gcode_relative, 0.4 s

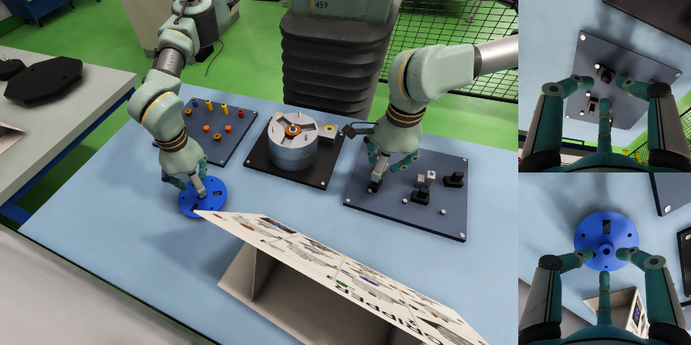R 678 -176 62, 0 0 -100, -49 87 0, 39, tips 0 -28 147, 24 14 147, -24 14 147. L 498 223 82, 0 0 -100, -65 -76 0, 36, tips 0 27 145, 23 -13 145, -22 -13 145. Base. Camera 937 171 590, -52 -32 -79, -41 91 -10

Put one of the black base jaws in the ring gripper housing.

T1 G91 G1 X0.0 Y0.0 Z0.0 A0.0 B0.0 C0.0 S39.9
T2 G91 G1 X-0.1 Y0.0 Z-5.3 A0.0 B0.1 C-0.4 S30.8
T2 M100 (thumb) 0.0 0.6 2.3
T2 M100 (index) 3.8 -2.0 3.9
T2 M100 (middle) -3.8 -2.2 4.0
